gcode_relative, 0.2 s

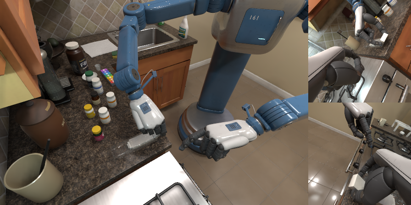R 754 -423 44, -16 18 -97, 74 67 0, 24, tips 20 35 176, 22 97 178, 9 64 89, -14 61 79, -31 60 72. L 858 -221 77, 33 -23 -92, -21 93 -31, 0, tips 47 -111 134, 41 -156 172, 8 -57 91, -14 -53 83, -31 -53 77. Camera 1181 -356 642, -69 -15 -70, -23 97 2

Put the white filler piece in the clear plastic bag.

T1 G91 G1 X-1.7 Y0.8 Z-4.2 A-5.7 B-5.1 C0.3 S9.0
T1 M100 (thumb) 0.1 1.1 -0.1
T2 G91 G1 X0.0 Y0.1 Z0.0
